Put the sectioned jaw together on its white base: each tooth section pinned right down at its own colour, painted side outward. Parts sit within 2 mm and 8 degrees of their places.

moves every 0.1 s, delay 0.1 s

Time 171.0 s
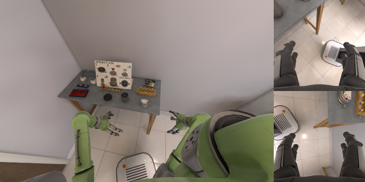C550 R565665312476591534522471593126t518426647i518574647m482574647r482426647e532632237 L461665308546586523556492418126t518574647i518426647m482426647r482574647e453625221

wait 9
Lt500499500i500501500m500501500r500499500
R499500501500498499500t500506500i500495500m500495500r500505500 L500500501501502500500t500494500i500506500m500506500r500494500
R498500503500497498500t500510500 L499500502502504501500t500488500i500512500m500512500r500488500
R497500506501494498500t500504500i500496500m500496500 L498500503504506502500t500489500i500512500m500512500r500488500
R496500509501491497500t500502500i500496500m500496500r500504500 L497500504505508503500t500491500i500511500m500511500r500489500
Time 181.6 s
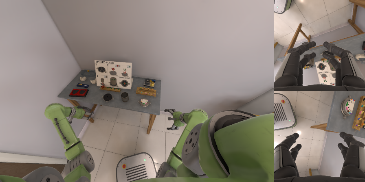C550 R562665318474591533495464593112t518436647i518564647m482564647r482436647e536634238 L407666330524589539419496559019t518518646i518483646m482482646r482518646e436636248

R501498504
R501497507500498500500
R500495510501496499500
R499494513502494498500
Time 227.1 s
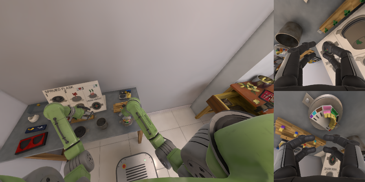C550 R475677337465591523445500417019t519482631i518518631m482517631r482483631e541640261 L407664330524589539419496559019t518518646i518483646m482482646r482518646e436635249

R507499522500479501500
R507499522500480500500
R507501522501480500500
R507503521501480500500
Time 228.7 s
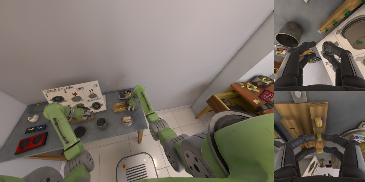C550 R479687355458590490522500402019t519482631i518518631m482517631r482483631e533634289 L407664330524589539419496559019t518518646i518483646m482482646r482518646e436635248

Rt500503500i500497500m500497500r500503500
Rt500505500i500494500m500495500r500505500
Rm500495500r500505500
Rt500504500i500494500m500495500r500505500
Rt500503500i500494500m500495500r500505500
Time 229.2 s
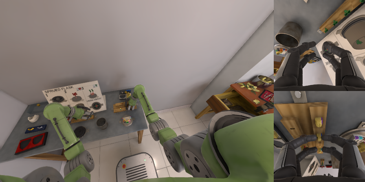C550 R480687355458590490522500402010t519487631i518513631m482513631r482487631e533634289 L407664330524589539419496559019t518518646i518483646m482482646r482518646e436635248

Rt500503500i500499499m500495500r500505500
Rt500498500i500500499m500495500r500505500
Rm500495500r500505500
Rt500502499i500495498m500498499r500502499
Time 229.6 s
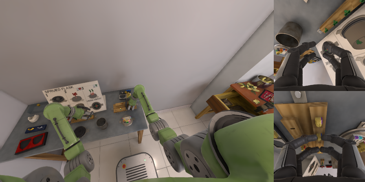C550 R480687355458590490522500402009t519487631i518512631m482507631r482493631e533634289 L407664330524589539419496559019t518518646i518483646m482482646r482518646e436635248

Rt500504498i500493497m500497497r500503497
hold
Rt500504498i500492497m500496497r500504497
Rm500497498r500503498
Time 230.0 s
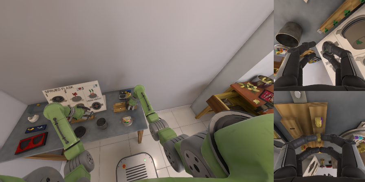C550 R480687355458590490522500402007t519488631i518511631m482506630r482494630e533634289 L407664330524589539419496559019t518518646i518483646m482482646r482518646e436635248

hold
hold
R501497499
R501494499
R500490500
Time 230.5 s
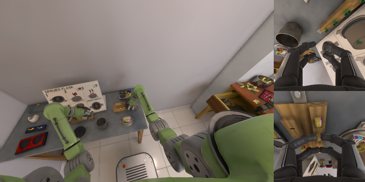C550 R480687355458590490522500402007t519488631i518511632m482506629r482494629e533633289 L407664330524589539419496559019t518518646i518483646m482482646r482518646e436635248

R500486499
R500482497500504500500
R500480495500509500500
R499480491500514500500
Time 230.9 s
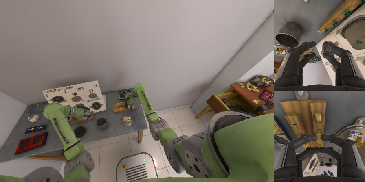C550 R479682355458590491520500402007t519488631i518511632m482506629r482494629e533633288 L407664330524589539419496559019t518518646i518483646m482482646r482518646e436635248

R497482488500517501500
R496487486500519501500
R496492485500519500500
R496496484499519500500
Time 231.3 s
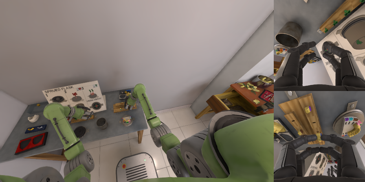C550 R478675351456590502497500400007t519488631i518511632m482506629r482494629e535635281 L407664330524589539419496559019t518518646i518483646m482482646r482518646e436635248

R496497484499519500500
R496499485500519500500
R495499485500519500500
R495500484500519500500
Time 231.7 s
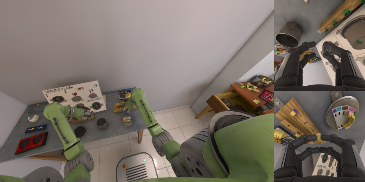C550 R476674345459590514467500406007t519488631i518511632m482506629r482494629e538637269 L407664330524589539419496559019t518518646i518483646m482482646r482518646e436635248

R496499484500519500500
R496500484500519501500
R495499485500519501500
R495500484500519500500
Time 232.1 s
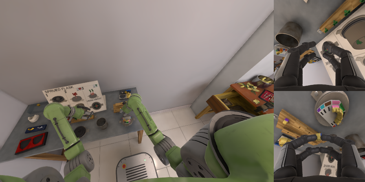C550 R474674339464590525442500418007t519488631i518511632m482506629r482494629e540638262 L407664330524589539419496559019t518518646i518483646m482482646r482518646e436635248

R496500485500519500500
R496502486500519500500
R496503488500519500500
R497506490500519500500
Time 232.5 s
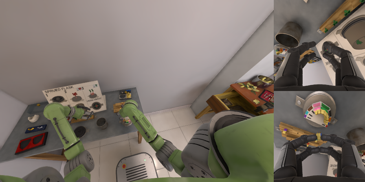C550 R473674334471590533425500434007t519488631i518511632m482506629r482494629e541639259 L407664330524589539419496559019t518518646i518483646m482482646r482518646e436635249

R498509493500519500500
R499511496500516500500
R500511498500512500500
R501509499
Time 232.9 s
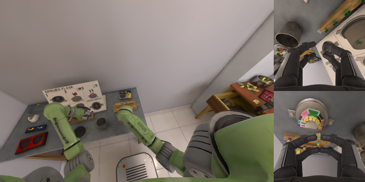C550 R472677332481590539410500455007t519488631i518511632m482506629r482494629e540639258 L407664330524589539419496559019t518518646i518483646m482482646r482518646e436635249

R501506499500502501500
R501503499
R501501499500501500500
hold
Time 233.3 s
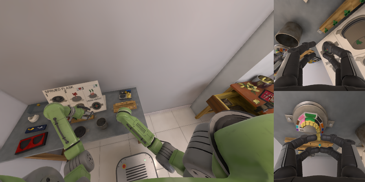C550 R472680332482590540408500461007t519488631i518511632m482506629r482494629e541639258 L407664330524589539419496559019t518518646i518483646m482482646r482518646e436635249

hold
R501500499500499500500
R501500498
R502501498
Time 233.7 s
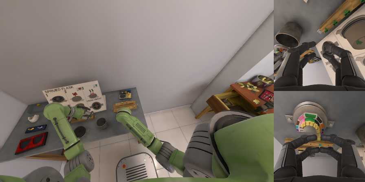C550 R472681332483590540408500461007t519488631i518511632m482506629r482494629e540639258 L407664330524589539419496559019t518518646i518483646m482482646r482518646e436635249

R501502498
R501504499i500492495
R501505499
R501505499
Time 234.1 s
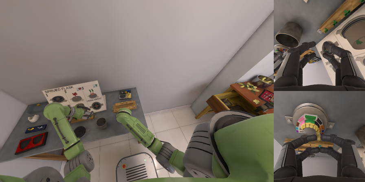C550 R472682331483590540408500461007t519488631i518511632m482506629r482494629e541639258 L407664330524589539419496559019t518518646i518483646m482482646r482518646e436635249

R501505499
hold
hold
hold
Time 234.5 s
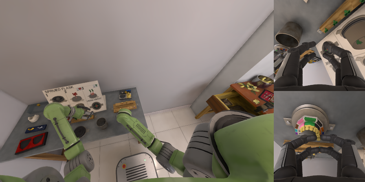C550 R472683331483590540408500461007t519487631i518511631m482506629r482494629e541640258 L407664330524589539419496559019t518518646i518483646m482482646r482518646e436635249

R501503499t499507497i500489493m500493496r500507496
R501506499t499510494i500483489m500488492r500512492
R501508499t500512493i500481487m500486491r500514491
R501507500
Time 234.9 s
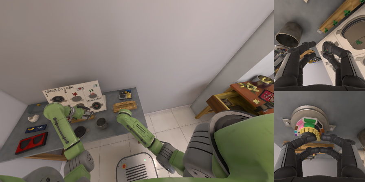C550 R472685331483590540408500461007t518487631i518511631m482506629r482494629e541640258 L407664330524589539419496559019t518518646i518483646m482482646r482518646e436635249

R501509500
R501511499
R502509499
hold
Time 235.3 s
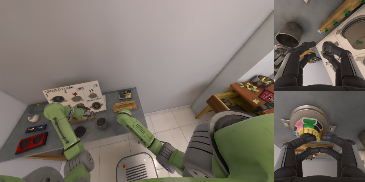C550 R471686332483590540408500461008t519487630i518511630m482506629r482494629e541640258 L407664330524589539419496559019t518518646i518483646m482482646r482518646e436635249

Rt500513493i500482489
hold
Rt500510495i500486492m500489493r500511493
R502502498t500503499i500495498m500496498r500504498
R502498498t500499500i500500501m500501500r500499500
R501496499t500498500i500501500
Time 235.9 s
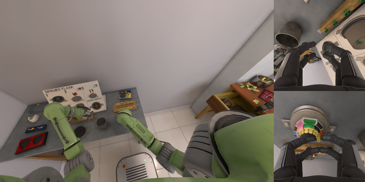C550 R472685331483590539408500460008t519487630i518511631m482506629r482494629e541640258 L407664330524589539419496559019t518518646i518483646m482482646r482518646e436635249

R501494499t500497500i500502500m500502500r500498500
R501491499t500497500m500502500r500498500
R501490499500499501500t500495500i500505500m500507500r500493500
R500488502500496500500t500497500m500509501r500491501
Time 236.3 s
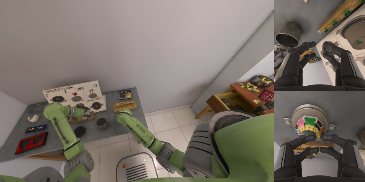C550 R472683331483590540408500460013t519484630i518513631m482509630r482492630e541639258 L407664330524589539419496559019t518518646i518483646m482482646r482518646e436635249

R499486505500492500500t500499500
R498485511500486500500t500501500
R497488514500482500500r500498500
R496492518500481500500m500501500
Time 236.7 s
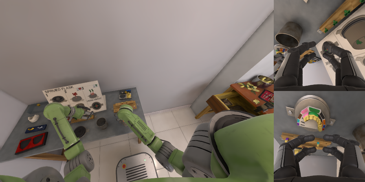C550 R471677335476590536417500445019t519482630i518517631m482517631r482483631e539638260 L407664330524589539419496559019t518518646i518483646m482482646r482518646e436635249

R495496520500481500500r500499500
R495498521500481500500
R495499521500481500500
R495499521500481500500
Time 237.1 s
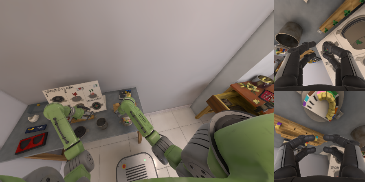C550 R468676343468591528435500424019t519482630i518517631m482517631r482483630e535637267 L407664330524589539419496559019t518518646i518483646m482482646r482518646e436635248

R494500522501481500500
R494500522501481500500
R495499521500480500500
R495498521500480500500
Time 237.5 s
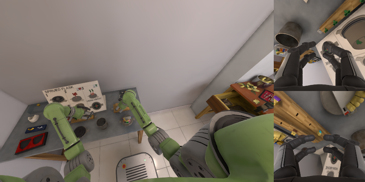C550 R465677351462590519455500411019t519482630i518517631m482517631r482483630e532636275 L407664330524589539419496559019t518518646i518483646m482482646r482518646e436635248

R495500521500481500500
R494501521500481500500
R494503521500481500500
R495505519501481500500
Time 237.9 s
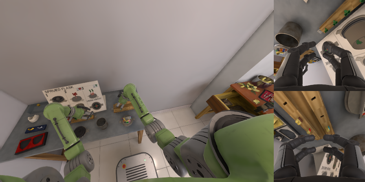C550 R462677361458591506485499401019t519482630i518517631m482517631r482483630e526629290 L407664330524589539419496559019t518518646i518483646m482482646r482518646e436635248

R496508516501481500500
R498510512500481500500
R499512508500482500500
R500514504501485500500
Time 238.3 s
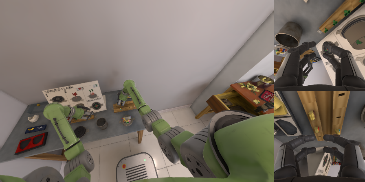C550 R461681366458591496508499400019t519482630i518517631m482517631r482483630e523625298 L407664330524589539419496559019t518518646i518483646m482482646r482518646e437635248

R501515501501488500500
R501512499
R501507499500498500500
R501503499
